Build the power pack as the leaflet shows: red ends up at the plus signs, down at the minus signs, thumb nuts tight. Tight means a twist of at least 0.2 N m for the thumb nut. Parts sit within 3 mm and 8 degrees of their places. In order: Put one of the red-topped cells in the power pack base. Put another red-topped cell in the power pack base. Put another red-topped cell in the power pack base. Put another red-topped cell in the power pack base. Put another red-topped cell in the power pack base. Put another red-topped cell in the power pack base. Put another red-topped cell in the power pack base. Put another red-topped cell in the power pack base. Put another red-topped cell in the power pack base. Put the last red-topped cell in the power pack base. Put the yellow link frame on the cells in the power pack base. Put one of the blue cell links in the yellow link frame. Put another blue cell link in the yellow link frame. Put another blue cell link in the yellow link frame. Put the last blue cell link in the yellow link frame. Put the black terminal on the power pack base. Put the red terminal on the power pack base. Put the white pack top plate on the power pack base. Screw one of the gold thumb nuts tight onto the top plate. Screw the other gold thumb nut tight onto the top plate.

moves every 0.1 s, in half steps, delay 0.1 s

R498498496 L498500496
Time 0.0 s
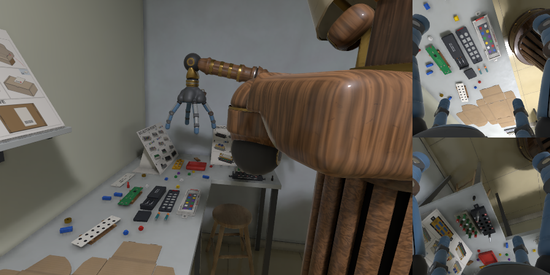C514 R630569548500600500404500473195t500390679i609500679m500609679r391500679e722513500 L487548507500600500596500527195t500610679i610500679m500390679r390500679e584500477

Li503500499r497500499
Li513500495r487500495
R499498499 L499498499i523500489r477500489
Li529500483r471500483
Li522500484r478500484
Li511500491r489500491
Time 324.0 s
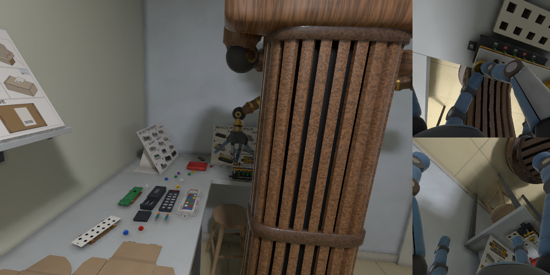C514 R690569556500600500400500508195t500390679i609500679m500609679r391500679e766479490 L552611578500600499555501584005t500513679i646500657m498488678r354500657e628480544

L499506501501612499500
L500506500501610499500m504496502
L500506500501610499500m505496502e509572449
L500506500501610499500
L500506500500610497500m504495503
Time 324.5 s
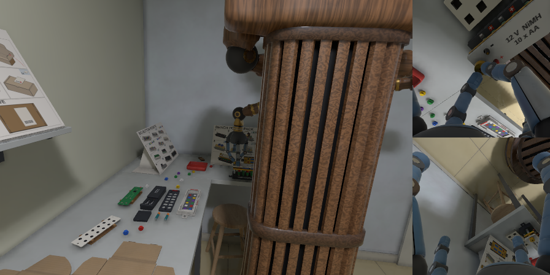C514 R690569556500600500400500508195t500390679i609500679m500609679r391500679e766479490 L552611578499600499599501486004t500513679i646500657m499489678r354500657e634499529

L500506500500610497500m505495503
L503506500500610497500
L501506499500610497500m504494503
L501506499500612497500e477578451
L501508499500612497500m504494503
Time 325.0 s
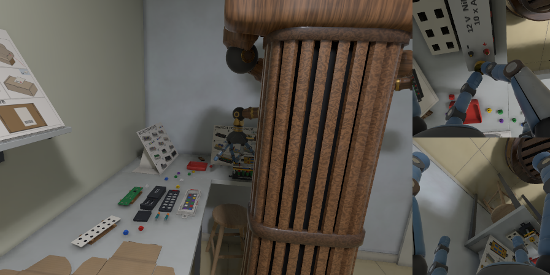C514 R690569556500600500400500508195t500390679i609500679m500609679r391500679e766479490 L552611578499600500549501413004t500513679i646500657m500489678r354500657e632520515

L501506499499610499500m504493504
L500506497499610499500
L500506497499610499500e453580454
L501508496499610499500m504492504
L501508496499612499500m503492504
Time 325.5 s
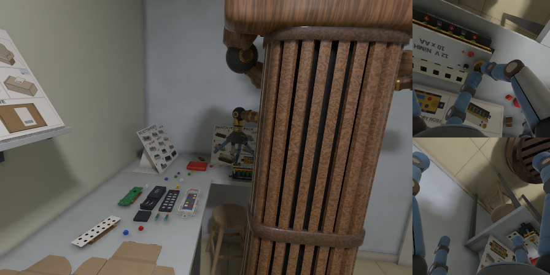C514 R690569556500600500400500508195t500390679i609500679m500609679r391500679e767479490 L552611578499600501450500413004t500513679i646500657m501489678r354500657e622542501

L498508496499612499500e429578459
L498508496499610499500e423574465
L498508496499600499500m503491505e425566469
L498508496497560500500
Lm503490505
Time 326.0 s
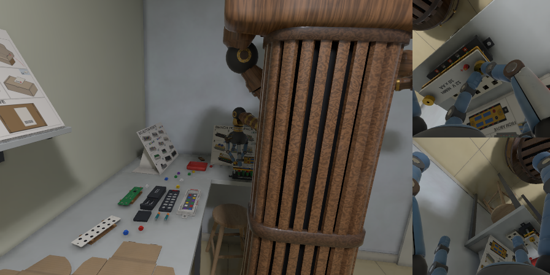C514 R690569556500600500400500508195t500390679i609500679m500609679r391500679e767479490 L552611578500600501400500506005t500513679i646500657m500489678r354500657e604562490

L497508497500504500500
hold
hold
L498500496m503490505e507494504
L498494496497494500500m503489505e523482510
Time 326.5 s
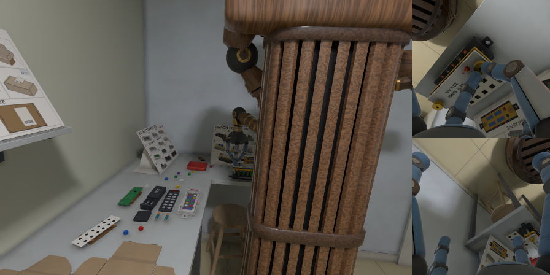C514 R690569556500600500400500508195t500390679i609500679m500609679r391500679e767479490 L552611578500600501401500514005t500513679i646500657m500488679r354500657e602563490

L500494497500456500500e549458521
L501496499500416500500m499500500
L500496497500396500500m497507497
L500498497499392501500m497508496e568420541
L499498499499394501500
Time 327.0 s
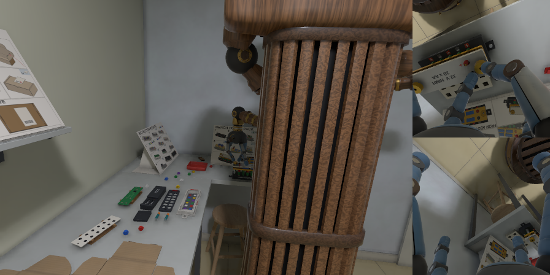C514 R690569557500600500400500508195t500390679i609500679m500609679r391500679e767479490 L552610578501600500408501461011t500513679i646500657m501482682r354500657e615551497

L499498499499394501500e556418543
L497498497500394503500
L497500497501392501500
L499498499500392500500e535420548
L500498500500394500500
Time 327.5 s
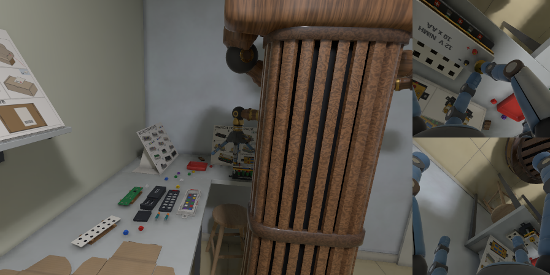C514 R690569557500600500400500508195t500390679i609500679m500609679r391500679e767479490 L552610578500600500486500401007t500513679i646500657m500487679r354500657e628529509

L499500499499394501500e523418549
L497500497499394501500
L499498499500394500500
L500498497500392500500
L499498499499392501500e502426548
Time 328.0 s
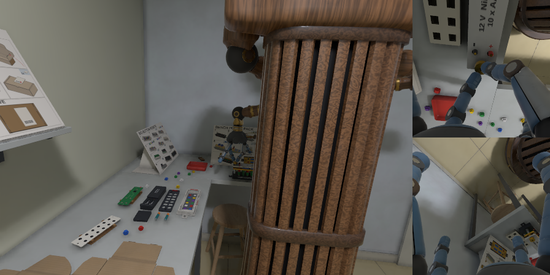C514 R690569557500600500400500508195t500390679i609500679m500609679r391500679e766479490 L552610578501600500577500436007t500513679i646500657m500487679r354500657e634508523

L497498497499394501500
L499498499501394501500e492428547
L499498499501392501500
L499498499500392500500
L497500497500394500500
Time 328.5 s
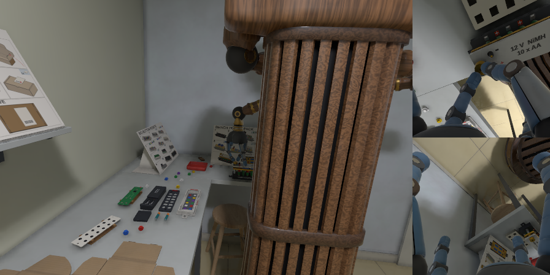C514 R690569557500600500400500508195t500390679i609500679m500609679r391500679e767479490 L552610578500600500594500534007t500513679i646500657m500487679r354500657e632488537

L497500497500394500500
L499498499500394500500e470432551
L499498499500394500500
L499500499500394500500
L500500497499392499500
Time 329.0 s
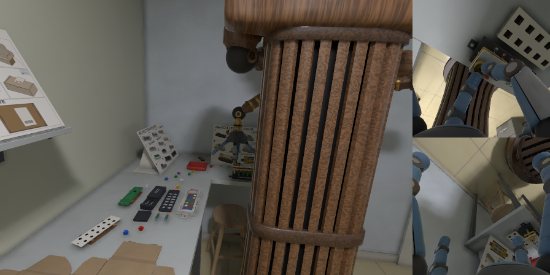C514 R690569557500600500400500508195t500390679i609500679m500609679r391500679e767479490 L552610578500600501520499598007t500513679i646500657m500487679r354500657e624470550

L499498499499392499500
L497498497499394501500
L497500497499402501500
L499506499500438500500
L499510499500486500500
